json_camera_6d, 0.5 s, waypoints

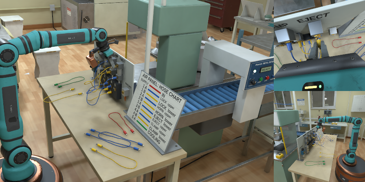R -155 -162 1907, 33 77 54, 50 34 -80, 11. Camera 984, 5 -90 -44
{"arm": {"position": [-0.155, -0.162, 1.907], "rotation": [0.801, -0.534, 0.272, 0.499, 0.342, -0.796], "gripper": 0.011}}

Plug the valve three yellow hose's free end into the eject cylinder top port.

{"arm": {"position": [-0.137, -0.163, 1.921], "rotation": [0.782, -0.572, 0.248, 0.503, 0.344, -0.792], "gripper": 0.000}}
